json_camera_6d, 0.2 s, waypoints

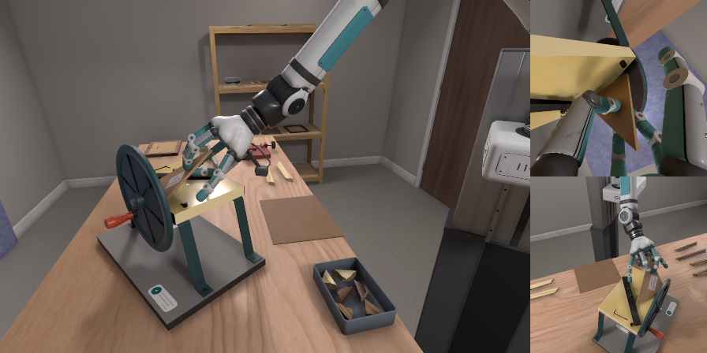R -157 -19 624, -80 60 5, -55 -70 -45, 5, tips 0 -9 141, 89 -29 145, 7 9 142, -7 9 143, -89 -29 145. Camera 498, -1 -91 -41
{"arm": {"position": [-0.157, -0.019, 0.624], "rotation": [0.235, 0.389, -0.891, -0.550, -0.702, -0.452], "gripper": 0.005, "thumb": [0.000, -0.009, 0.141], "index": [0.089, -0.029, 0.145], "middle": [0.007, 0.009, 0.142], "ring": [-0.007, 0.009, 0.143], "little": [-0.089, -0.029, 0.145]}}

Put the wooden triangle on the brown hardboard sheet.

{"arm": {"position": [-0.152, -0.038, 0.618], "rotation": [0.235, 0.386, -0.892, -0.488, -0.747, -0.452], "gripper": 0.000, "thumb": [0.000, -0.005, 0.139], "index": [0.089, -0.029, 0.145], "middle": [0.004, 0.005, 0.140], "ring": [-0.003, 0.004, 0.140], "little": [-0.088, -0.029, 0.145]}}
